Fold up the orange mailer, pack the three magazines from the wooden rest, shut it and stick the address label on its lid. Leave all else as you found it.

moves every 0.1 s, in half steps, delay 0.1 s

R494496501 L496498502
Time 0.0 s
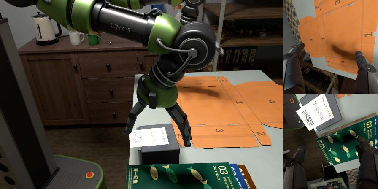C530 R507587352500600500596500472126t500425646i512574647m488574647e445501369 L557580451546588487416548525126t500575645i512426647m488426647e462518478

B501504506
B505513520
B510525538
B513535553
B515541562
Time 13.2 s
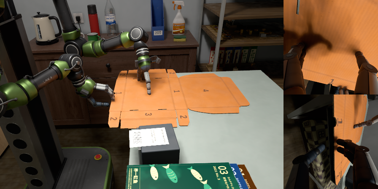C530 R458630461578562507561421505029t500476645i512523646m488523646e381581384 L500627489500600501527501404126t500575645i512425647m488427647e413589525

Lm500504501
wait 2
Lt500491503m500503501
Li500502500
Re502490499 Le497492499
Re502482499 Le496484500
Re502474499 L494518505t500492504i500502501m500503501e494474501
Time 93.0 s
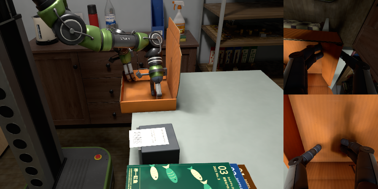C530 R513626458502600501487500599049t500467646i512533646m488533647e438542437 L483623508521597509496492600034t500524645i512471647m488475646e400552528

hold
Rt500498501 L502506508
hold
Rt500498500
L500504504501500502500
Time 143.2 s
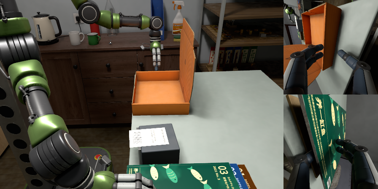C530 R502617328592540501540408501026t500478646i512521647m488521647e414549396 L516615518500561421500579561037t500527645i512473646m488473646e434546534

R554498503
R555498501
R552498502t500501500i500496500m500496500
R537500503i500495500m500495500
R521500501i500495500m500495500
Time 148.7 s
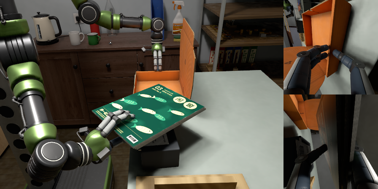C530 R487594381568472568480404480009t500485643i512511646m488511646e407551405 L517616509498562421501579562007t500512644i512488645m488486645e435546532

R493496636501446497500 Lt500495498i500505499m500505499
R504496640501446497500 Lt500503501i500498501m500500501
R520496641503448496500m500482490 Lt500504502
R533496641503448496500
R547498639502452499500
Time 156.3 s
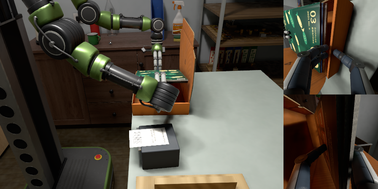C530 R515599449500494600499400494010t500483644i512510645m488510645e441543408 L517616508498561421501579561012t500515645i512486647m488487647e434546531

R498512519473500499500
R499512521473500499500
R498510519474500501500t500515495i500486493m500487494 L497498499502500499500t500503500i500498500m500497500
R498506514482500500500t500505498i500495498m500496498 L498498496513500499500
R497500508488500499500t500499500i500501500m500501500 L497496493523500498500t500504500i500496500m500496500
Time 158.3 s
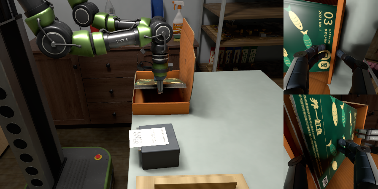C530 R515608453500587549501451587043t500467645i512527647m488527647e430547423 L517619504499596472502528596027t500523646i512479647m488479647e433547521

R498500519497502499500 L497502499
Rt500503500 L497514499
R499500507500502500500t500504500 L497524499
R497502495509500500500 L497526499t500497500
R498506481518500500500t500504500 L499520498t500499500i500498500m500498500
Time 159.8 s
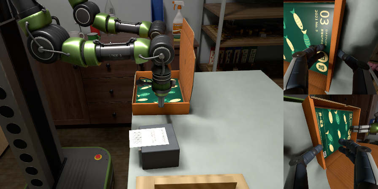C530 R515606428502572570501430572041t500470645i512528647m488528647e428548413 L517624504499596472502528596032t500524645i512475647m488475647e434546520

R497494484
Li500501499m500501499
Li500502499m500501499
Lm500501499
R498488501 L498474501m500501500
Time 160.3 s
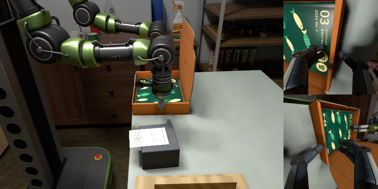C530 R514605426501571570501430571040t500471646i512528647m488528647e428548413 L517624504499596472502528596031t500525646i512476647m488476646e434546520

R498470501 L498428505
R500460500504508505500 L501396502496492495500t500502499i500498500m500498500
R504464500513520514500 L502392490489476490500i500497500m500497500
R508474498521534521500 L504406476482462484500t500505500i500495500m500495500
R513482499528540527500 L507416468477452480500
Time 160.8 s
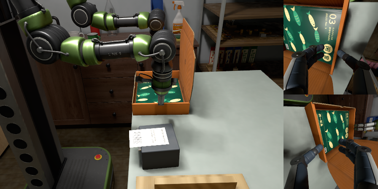C530 R515599426504568573511427567040t500471646i512528647m488528647e430548412 L517608502507595468494532594035t500527645i512474647m488474647e430548521

R513484499531542528500 L509422463476448478500m500498500
R513484499531544528500 L511422462476448476500t500501500
R513482499529544528500 L509422463474448477500
R510482498529544528500 L509422463474448477500
R511482499530544530500 L507422463474448477500
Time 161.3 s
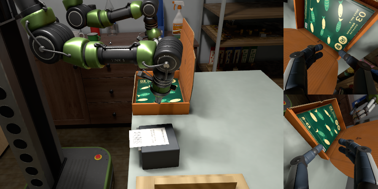C530 R518596426516554583543421543040t500471646i512528647m488528647e433546409 L520592495534585460469550581040t500529646i512472647m488472647e423550522

R511482499531544529500 L509422463476448476500
R511482499531542529500 L508424461474448477500
R510480498531542528500 L510424460474448477500
R510480498529542528500 L510424460474446477500
R510480498529544528500 L510424460476446476500
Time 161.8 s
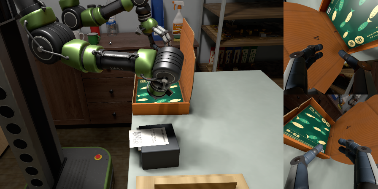C530 R521592426532541586567426510040t500471646i512528647m488528647e433546406 L523577487561571464453568556040t500529646i512472647m488472647e419551522

R508480498529544528500 L508424461476446476500
R509478500531544528500 L510424460475448474500
R509476500531544528500 L510424460473448475500
R508476498531544528500 L512424459473448475500
R506476499531544528500 L515426462476450476500
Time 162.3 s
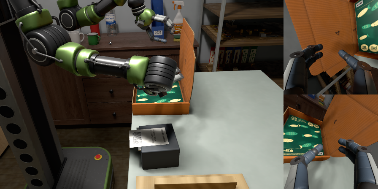C530 R524588425550532580578443474040t500471646i512528647m488528647e429547406 L526561479582554481451584525040t500529646i512472647m488472647e417551520

R508476498531544528500 L521432464477454480500
R506476499531544528500 L532444469481462483500
R508474498531544528500 L549460477485472487500
R507474501531542529500 L567478486491482491500
R509472500531542528500 L581488493
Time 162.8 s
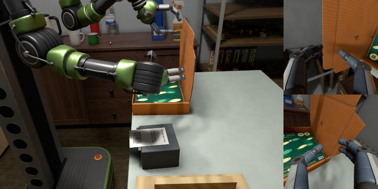C530 R526583424567528568574467441040t500471646i512528647m488528647e422549408 L534551473590543497458591502040t500529646i512472647m488472647e424549514

R507472501531542528500 L572510497
R506470499531544528500 L542536500
R506470499531544528500 L508548503499500489500
R504468500531544528500 L486540502499500474500
R504468500531544528500 L478524504499500461500
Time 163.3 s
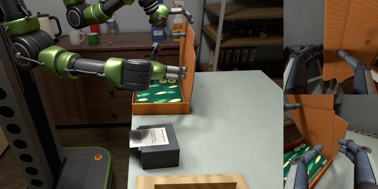C530 R529578424580530552556495417040t500471646i512528647m488528647e414551412 L543556473593537498463593501040t500529646i512472647m488472647e426548513

R504468500531544528500 L479514503498500454500
R505472497524536524500 L481510502499500452500
R504482500516524515500 L484512503499500452500
L486512502499500450500
L486516502499500450500i500503499m500503499
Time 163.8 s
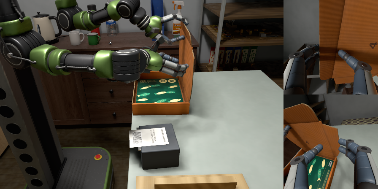C530 R530573423585535538535515408040t500471646i512528647m488528647e407552415 L539558473600507498493600500042t500528645i512469647m488469647e413551520

R498498501 L484520503499500450500i500504499m500504499
L482526504499500450500i500505499m500505499
L478534501499502456500i500506499m500506498
L477546502499502470500t500503501i500507498m500507498
L477556502t500505502i500508498m500508498
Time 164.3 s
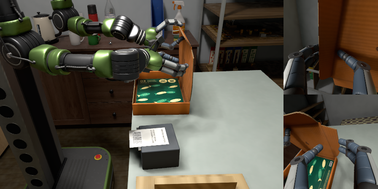C530 R530573423586535538535515408040t500471646i512528647m488528647e407552415 L536561473597477498523597499042t500526645i512466647m488466647e407552523

L481564502500500496500t500506502i500511498m500511498
L488566503502500508500t500498500i500506499m500506499
L497562504502500519500t500491498i500507499m500507499
L502554504502500523500t500486496i500511498m500511498
L502540504t500485495i500518497m500517497
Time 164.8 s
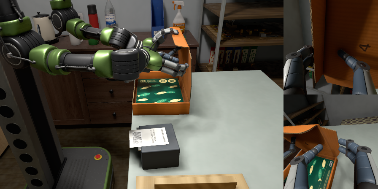C530 R530573423586535538535515408040t500471646i512528647m488528647e407552415 L534571473598481497519598499042t500522644i512462647m488462647e406552524

Lt500489496i500519496m500519496
L499516503501498506500t500495498i500517497m500517497
Lt500516504i500508499m500508499
L499508503i500505500m500505500
Li500505500m500505500
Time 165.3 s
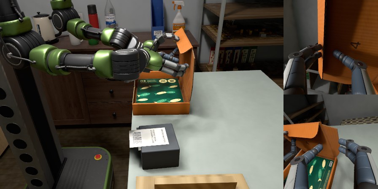C530 R530573423586535538535515408040t500471646i512528647m488528647e407552415 L534574473599485498515599499037t500523644i512469647m488469647e407552523

L497498504
R502498499500498500500 L497474504i500507499m500507499
R504500498 L496446502500498500500i500508499m500508499
L494424501500498504500m500508499
R502500499 L487420500500498509500i500506499
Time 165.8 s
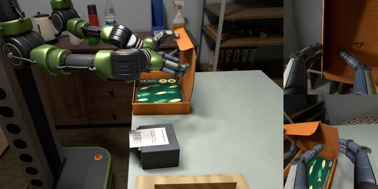C530 R530573423585535539536515408040t500471646i512528647m488528647e408552414 L534569473599485498515599499040t500529645i512472647m488472647e406552524

L465428501501498517500
L447444505498500523500i500499500m500501500
L448470520480502529500i500496500m500497500
L462496538461502529500m500496500
L479512550445502528500m500496500
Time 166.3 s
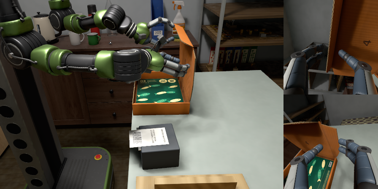C530 R531573423585535539536515408040t500471646i512528647m488528647e408552414 L527559474600499498501600495037t500529645i512474646m488475646e403552526

R499498503 L489520556439500526500
L491520557437500525500
L494522558437500525500
L496520557435502526500
L500520557435502526500
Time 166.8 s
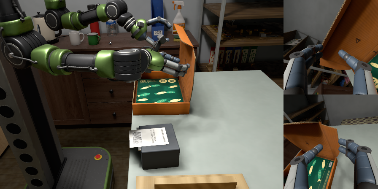C530 R531573423585535539536515408040t500471646i512528647m488528647e408552414 L525564486598518494481585451040t500529645i512472646m488472646e395552530

L503518558435502526500
L505520557435502526500
L509520557435502526500
L511518557435500526500
L514516558435500526500
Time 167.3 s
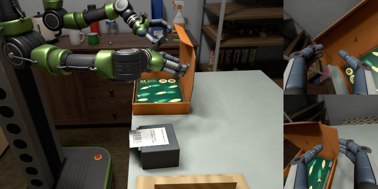C530 R531573423585535539536515408040t500471646i512528647m488528647e408552414 L527569497593531482467551420040t500529645i512472646m488472646e395552528

L514516558435502526500
L516516557435502526500
L518516558435502526500
L520514557438500527500
R503500501 L525512554441500525500
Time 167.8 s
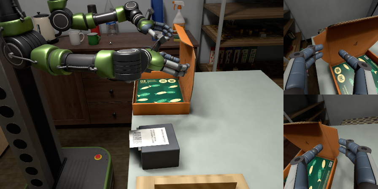C530 R531573423585535539536515408040t500471646i512528647m488528647e408552414 L530572508587536465461505408040t500529645i512472646m488472646e403552528

R527502501 L543510540456500519500
R555504501 L565508520
R580504500 L582508506
R584506505 L585506493
R559504523501498497500 L559504475499500498500
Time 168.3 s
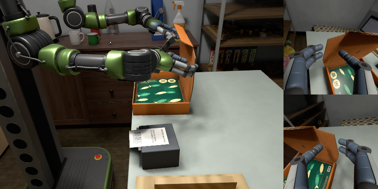C530 R541574423585535539536515408040t500471646i512528647m488528647e418551411 L543574513584535458461484409040t500529645i512472646m488472646e419551532

R528502540500502496500 L527502459502498495500
R494500543495514494500 L494500459507486492500
R475500532489528490500 L476500472511472490500
R468500517484538490500 L468500484515462489500
R468500511484544490500 L468500488515456489500
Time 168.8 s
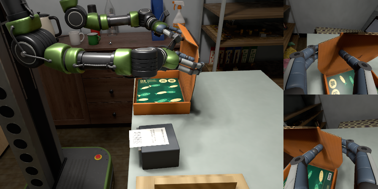C530 R544575429589533531529511405041t500471646i512528647m488531647e416551413 L545575507588534467469488406041t500529645i512472646m488468647e417551530

R471502509484546490500m500495499 L471502489515454489500m500505500
R472504511484548490500m500494499 L473504489515452491500m500507499
R475504512485548492500m500493498 L474504488516450492500t500500501m500508499
R474504515486548493500m500492498 L474506486514450493500m500509498
R475504518487548495500m500492498 L476504482515452495500
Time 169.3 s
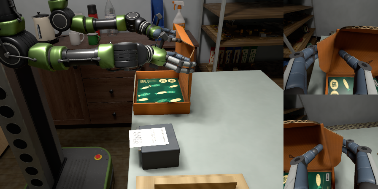C530 R539576430596529495495498400041t500471646i512528647m488531647e398552417 L540576505596529502502501400041t500529645i512472646m488469648e400552527

R478504524488546497500t500499500m500492498 L478504477514454496500t500501501m500508498
R477500531492528497500m500492498 L477500469507472497500m500507498
R474498539499506498500 L475496461500494496500
R473496541505484497500 L474494459495516498500t500503500m500507498
R474494543509470500500m500491497 L474494459491530500500t500501500
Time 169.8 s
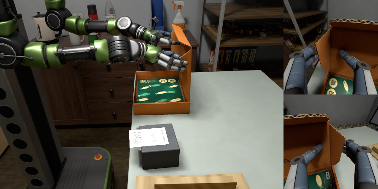C530 R535577435594527478479493403041t500471645i512528647m488531647e394552416 L536577501594527520519506402041t500529646i512471646m488470647e397552528

R480494534508470498500m500490497 L478494468491530500500i500501500m500509498
R489494523506478499500 L485494478i500502500
Ri500498499 Li500504500
R498496505502496499500i500497499 L497496493m500508498
Li500506499m500508498
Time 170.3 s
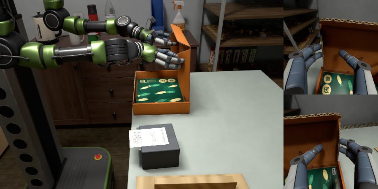C530 R532576440596527493493498400041t500471645i512530647m488528646e392552416 L533576496596527505505502400042t500530646i512469647m488471647e394552529

Ri500496499m500493499 Lm500508498
Li500506499
R498498490500500500500i500496499 L500496504500500500500i500507498
R503498463498506501500i500496499m500494499 L504498522501496502500
R501498440499506503500i500496499 L508496540503492501500
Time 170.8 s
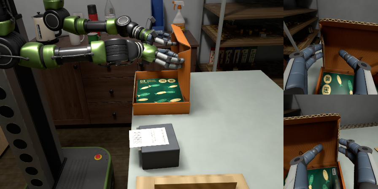C530 R532576439596527492493498400039t500471645i512528646m488525646e392552416 L533576497596528505505502400039t500530646i512472646m488475646e395552529

R490498432499502503500i500498500m500496500 L507498552503492501500i500505499m500504499
R477498438501492502500i500501501 L499498554501496502500i500502500
R466496452500480500500i500502501m500499500 L484498551499502503500i500498501m500501500
R465494463495472498500m500504501 L473498546498512501500i500496501
R474494472486464493500m500506501 L463496539500522500500m500497501
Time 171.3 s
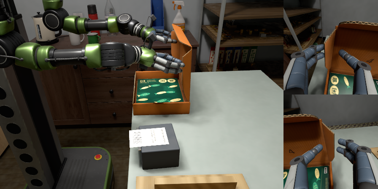C530 R529576427596528498499497400037t500471645i512527647m488523646e389552418 L533576507595529506506502400037t500530646i512474646m488477645e392552528

R486494480476460491500 L464496532505530496500m500495501
R500492482465458487500 L474492525514536493500
R508492485458456486500 L488494521524540491500
R514490487456454485500 L501492517533542487500
R516492486456454485500 L509492515540544486500
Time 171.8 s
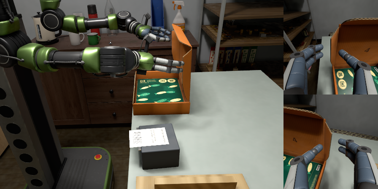C530 R528574424595523521526474407040t500471645i512527647m488528647e396552418 L528575512596525486482513402040t500530646i512473646m488473646e393552526

R516492486456454485500 L513490514543546484500
R514490487455454484500 L515490513545546483500
R515490489455454484500 L515492513545546483500
R515488489453454484500 L515490513545546483500
R516488488454454486500 L515490513545546483500
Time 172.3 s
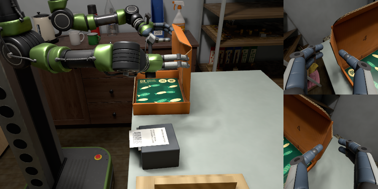C530 R532573422587522543548444433040t500471645i512527647m488528647e409552414 L531573514590522463457544421040t500530646i512472646m488473646e404552528

R516488488454454486500 L517490512545546483500
R516488488456454485500 L517490512545546483500
R516488488455454484500 L517490512546546485500
R516488488455454484500 L517488512546546485500
R515488489453454484500 L517488512544546486500
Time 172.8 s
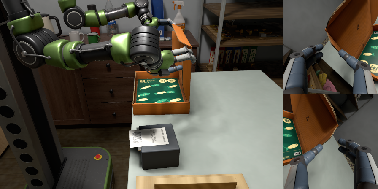C530 R535571420573530561556423471040t500470645i512527647m488528647e422549409 L535572515578527444444570456040t500530646i512472646m488473646e418551532

R515488489454454486500 L516488510543546484500
R515486491454452486500 L516488510545546483500
R515488491456452485500 L516488510545546483500
R515488491455454484500 L516486510545546483500
R515488491455454484500 L516486510545546483500
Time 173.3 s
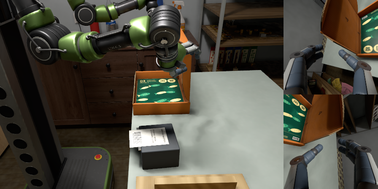C530 R538569419555544571550415515040t500470645i512527647m488528647e434546407 L538570517561538431445584498040t500530646i512472646m488473646e431547535

R519488493456456485500 L515486508545546483500
R525488497458458486500 L515486508545546483500
R536490505464464488500 L519488507543546484500
R544492519473474490500 L526490503542542485500
R548494533481484493500 L535490495536536487500
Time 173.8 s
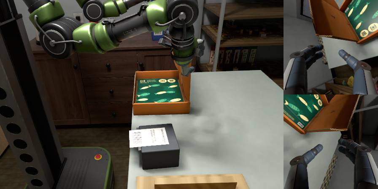C530 R543568418541558570534419547040t500470645i512527647m488528647e442542407 L541568519546552428459584535040t500530646i512472646m488473646e439544536

R543496548 L546492481526526490500
R531496561496496497500 L547494465517516494500
R515498570 L541496450509508496500
R504498565 L528496438
R498498543 L513498430
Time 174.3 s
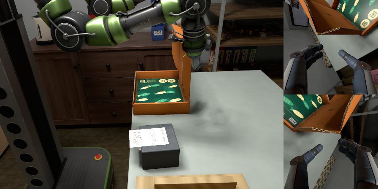C530 R550568430539561569530421554040t500471645i512527647m488528647e449539411 L550568512538561430471579554040t500530646i512472646m488473646e450539533

R497498521 L503498435
L497498455500500500500
hold
hold
hold
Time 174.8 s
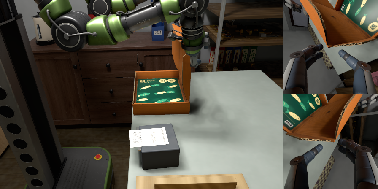C530 R550568433539561569529421553040t500471645i512527647m488528647e449539412 L551567504538561431471579554040t500530646i512472646m488473646e450539529

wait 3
R496498500
hold
L498498501
hold
hold
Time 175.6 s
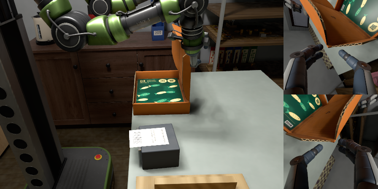C530 R550568433539561569530421553040t500471645i512527647m488528647e449539412 L551567504538561430471579554040t500530646i512472646m488473646e450539529

R467496500 L466498503
R437498498 L436498506
R418500499 L417500508
R417502497 L417502508
R426508497 L426508506
R432514496t500501500 L432514505
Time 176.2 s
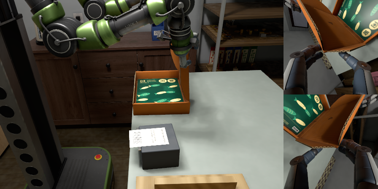C530 R540568432539561569529421553040t500470646i512527647m488528647e440544413 L541568505538561431471579554040t500530646i512472646m488473646e441543529

R436520499 L435520504
R436522501499500503500 L436522501
R436526510 L437526492503500501500t500500499
R439528515496500502500 L438528485504500503500
R442530523496500502500 L442530476504500503500
